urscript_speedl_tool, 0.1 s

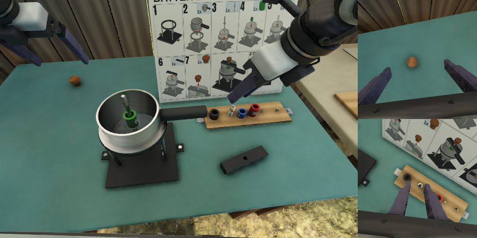R 151 286 299, -20 92 33, 86 0 52, 33. L -348 275 434, -3 91 42, 100 0 7, 128. Base. Camera 397, 0 79 61, 100 0 0

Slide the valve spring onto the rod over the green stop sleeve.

speedl(in_tool([-0.009, 0.012, 0.007, 0.00, 0.00, 0.00]), a=5) # right
rq_move(190) # right
speedl(in_tool([0.000, 0.000, 0.000, 0.00, 0.00, 0.00]), a=5) # left
rq_move(0) # left
set_base([0.000, 0.000, 0.00])
